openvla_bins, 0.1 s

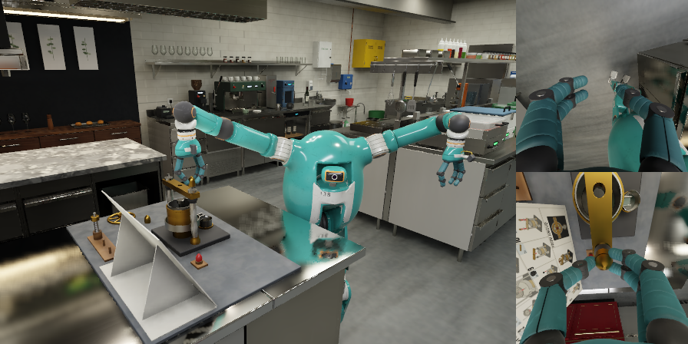R -233 28 1185, 3 95 32, 76 -23 61, 16, tips 0 -17 145, 12 17 146, -12 16 146. L 759 40 1358, 0 95 30, -92 12 -36, 40, tips 0 29 145, 12 -28 146, -12 -28 146. Base. Camera 658, 0 -95 -30

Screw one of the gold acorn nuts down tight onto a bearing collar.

128 129 128 128 128 128 3 128 128 128 128 128 128 128 128 128 128 128 128 128 128 128 81 128 128 128 128 128 128 128 128 128 128 128 128
